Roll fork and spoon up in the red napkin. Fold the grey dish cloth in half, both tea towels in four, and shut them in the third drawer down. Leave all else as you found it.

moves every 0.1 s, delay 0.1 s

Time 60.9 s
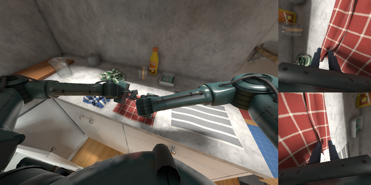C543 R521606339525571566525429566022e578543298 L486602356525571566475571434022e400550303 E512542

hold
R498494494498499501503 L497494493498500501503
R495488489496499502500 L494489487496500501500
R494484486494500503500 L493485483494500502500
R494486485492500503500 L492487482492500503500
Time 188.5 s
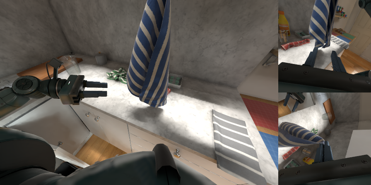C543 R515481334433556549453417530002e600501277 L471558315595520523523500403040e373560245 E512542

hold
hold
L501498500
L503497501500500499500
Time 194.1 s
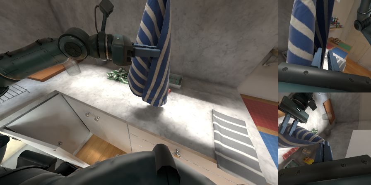C543 R515481334433556549453417530002e600501277 L517525322597514518519500402018e393539297 E512542

L506500501
hold
hold
hold
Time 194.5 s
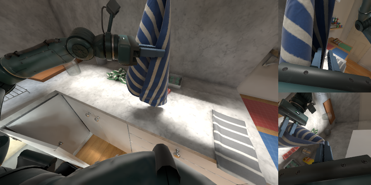C543 R515482334433556549453417530002e600501277 L520525322597514518519500402018e395538300 E512542

hold
hold
hold
hold
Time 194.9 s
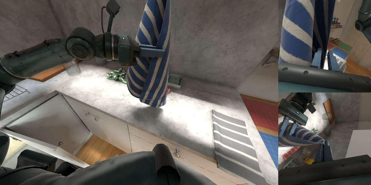C543 R515482334433556549453417530002e600501277 L520525322597514518519500402018e395538299 E512542

hold
hold
hold
hold
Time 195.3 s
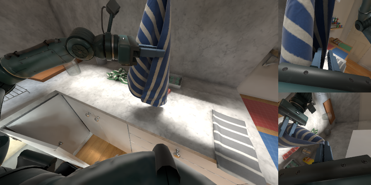C543 R515482334433556549453417530002e600501277 L520525322597514518519500402018e395538299 E512542

hold
hold
hold
hold
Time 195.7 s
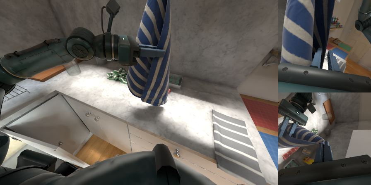C543 R515482334433556549453417530002e600501277 L520525322597514518519500402018e395538299 E512542

hold
hold
hold
hold
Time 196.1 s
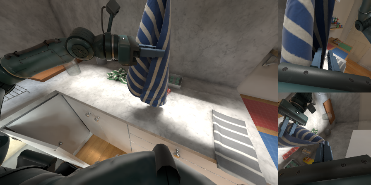C543 R515482334433556549453417530002e600501277 L520525322597514518519500402018e395538299 E512542

hold
hold
hold
hold
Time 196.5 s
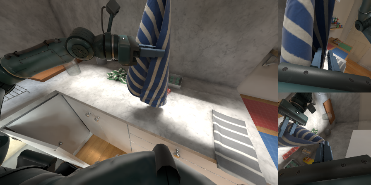C543 R515482334433556549453417530002e600501277 L520525322597514518519500402018e395538299 E512542

hold
hold
hold
hold
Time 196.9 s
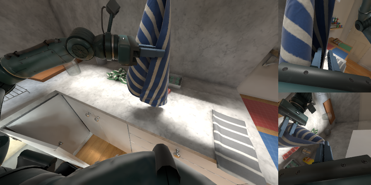C543 R515482334433556549453417530002e600501277 L520525322597514518519500402018e395538299 E512542

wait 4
L499506500
L498512500
L497515500500501500500
L497516500
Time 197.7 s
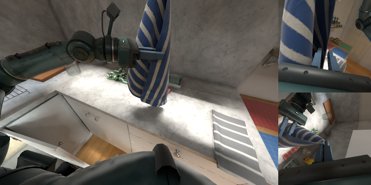C543 R515482334433556549453417530002e600501277 L519528322597514518519500402018e394540299 E512542

L497517499500501500500
L497518499
L496519499500502500500
L496521499
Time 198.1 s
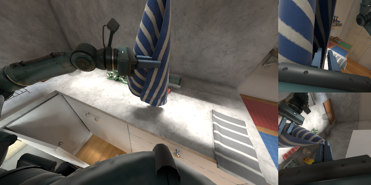C543 R515482334433556549453417530002e600501277 L518535322598514517517500402018e393543297 E512542

L496522500500501500500
L496523499500501500500
L495524499500502500500
L495524499
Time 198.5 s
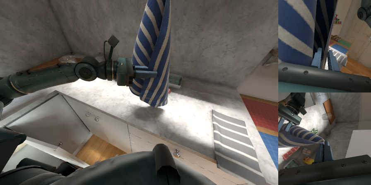C543 R515482334433556549453417530002e600501277 L516544322598514515515500401018e391548294 E512542

L495524499500502500500
L495524498500503500500
L495524498500503500500
L496524498501502499500
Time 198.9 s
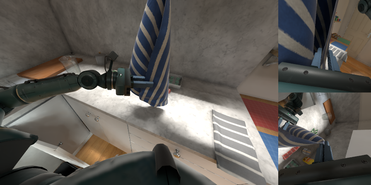C543 R515482334433556549453417530002e600501277 L514554321598513512512500401018e389555291 E512542

L496523498501502499500
L496521498500503500500
L496519498500503500500
L496518499500502499500
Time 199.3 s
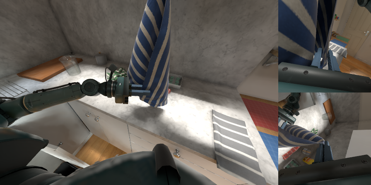C543 R515482334433556549453417530002e600501277 L512564320599512508508500400018e389563287 E512542

L496517499500502499500
L496516499500502499500e500510494
L496515499500502499500
L497513500500502500500
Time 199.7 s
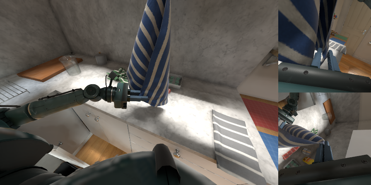C543 R515482334433556549453417530002e600501277 L511571320599511505505500400018e389569284 E512542

L498508500
L499503500500501500500
hold
hold
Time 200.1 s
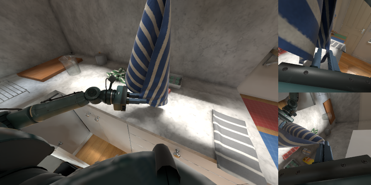C543 R515481334433556549453417530002e600501277 L510575320599510503503500400018e389571282 E512542

hold
hold
hold
hold
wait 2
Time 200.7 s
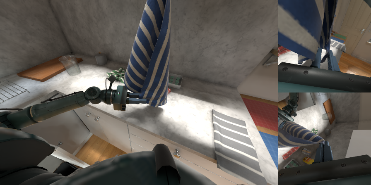C543 R515481334433556549453417530002e600501277 L510575320599510503503500400018e389571282 E512542

hold
hold
hold
hold
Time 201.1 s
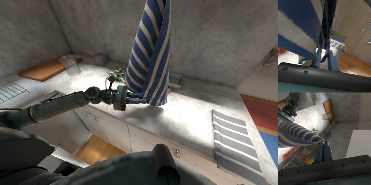C543 R515481334433556549453417530002e600501277 L510574320599510503503500400018e389571282 E512542

hold
hold
hold
L500502500
L500503500
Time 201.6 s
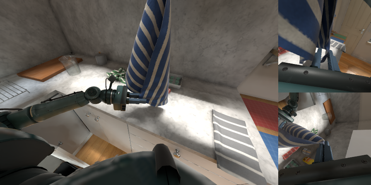C543 R515481334433556549453417530002e600501277 L510574320599510503503500400018e389571282 E512542

L499504500
L499504501
hold
L500501500
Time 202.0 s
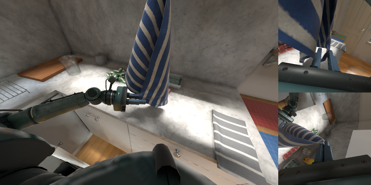C543 R515481334433556549453417530002e600501277 L509576320599510503503500400018e389572282 E512542

hold
hold
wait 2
L500500500500500500493
hold
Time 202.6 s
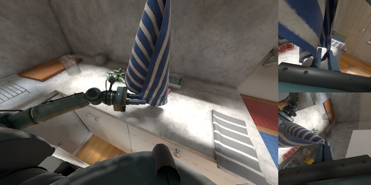C543 R515481334433556549453417530002e600501277 L509576320599510503503500400018e389572282 E512542

L500500500500500500493
L500500500500500500496
hold
L500500500500500500497
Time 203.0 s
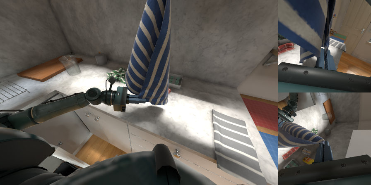C543 R515481334433556549453417530002e600501277 L509576320599510503503500400005e389572282 E512542

hold
hold
hold
hold
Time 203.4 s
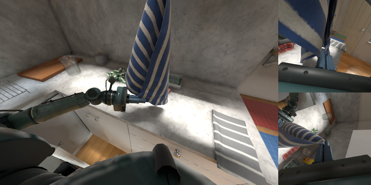C543 R515481334433556549453417530002e600501277 L509576320599510503503500400002e389572282 E512542

hold
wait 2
R505500498498505501500 L493495508502500504500
R511501497497509502500 L486489517503500508500
R514502496497510502500e510495488 L482486520504500510500
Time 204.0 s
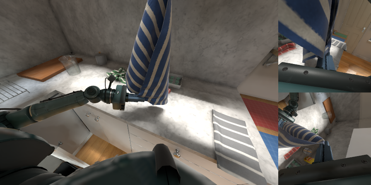C543 R517482333436556552456417535002e601501275 L507574323599516503503502400002e388568283 E512542

R514503495497511501500 L482487520504500510500
R514503495496511501500 L482487521504500511500
R515504495496512502500 L483486521505500511500
R517506496496512502500 L485485519505500511500
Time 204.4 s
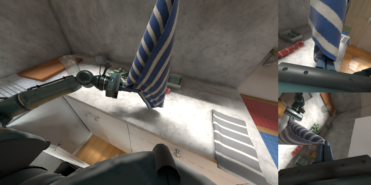C543 R523482332443558558463418544002e605499271 L500569331596529504502508400002e386562285 E512542

R518507495496513502500 L488485517505501512500
R518508494496513502500 L493485514505501513500
R519510494495514502500 L497486512506500513500
R520511493495515502500 L500485510508499512500
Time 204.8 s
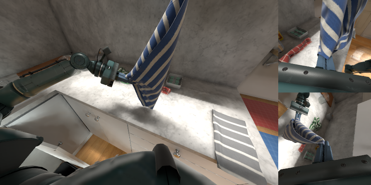C543 R530486330453560565475420555002e609499267 L495563337589546506499515401002e388556289 E512542

R521512492495515502500 L501484509509499512500e509483514
R522514492495515502500 L501484509510499513500
R523515493495515502500e510500485 L501483510510499513500
R523515493495516502500e510500485 L501483510510499513500
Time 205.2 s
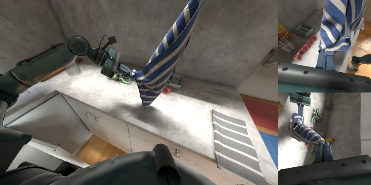C543 R540491327466563570490424564002e614499261 L495556341578560514496527404002e391549295 E512542

R523515492495516502500e509501487 L501483509510499513500
R524517491495515501500e508501488 L501483508510499513500
R524518491494514499500 L501484508510499513500
R524520491494513498500 L500484508509500513500
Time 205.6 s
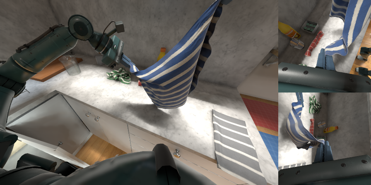C543 R550498324481568571507429570002e618500255 L496549345565572524491539408002e397543302 E512542

R523522491494513497500 L500485508509500512500
R523524491494512496500 L500486507509499512500
R523525491495511496500 L499486506509499512500
R522527492495511496500 L499487505509499511500
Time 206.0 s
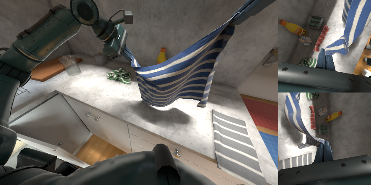C543 R560508320497574567517434573002e621501252 L495543348551579534483548414002e404535306 E512542

R521527492495511497500 L500488505508500510500
R520527492495510497500 L499488504508500510500
R520526492495510497500e507506492 L499488504507499510500
R519526492495509497500 L499489503507499509500
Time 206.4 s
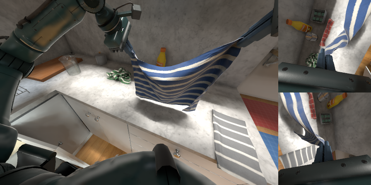C543 R569519317511578562525437574002e624505250 L495538350538581544475555420002e409529309 E512542

R518525493496509498500 L499490503507500509500
R517526493496509498500 L498491502507500509500
R516524493496508498500 L498491501506499508500
R510515495497505498500 L499494501504499505500
